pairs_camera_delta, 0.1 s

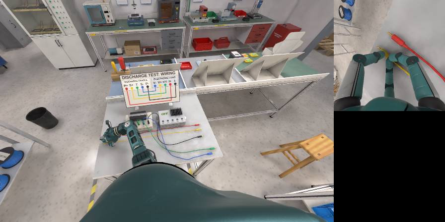R -401 214 814, -54 58 61, 83 22 51, 8, tips 0 -21 153, 7 4 150, -7 4 150. Base. Camera 791, 0 -61 -79

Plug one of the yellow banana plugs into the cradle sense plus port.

position x=+0 y=-1 z=-1 grip=-8 thumb thumb_x=+0 thumb_y=+0 thumb_z=+0 index index_x=-6 index_y=-4 index_z=-3 middle middle_x=+6 middle_y=-4 middle_z=-3 | base forward=+0 left=+0 turn_left=+0.0
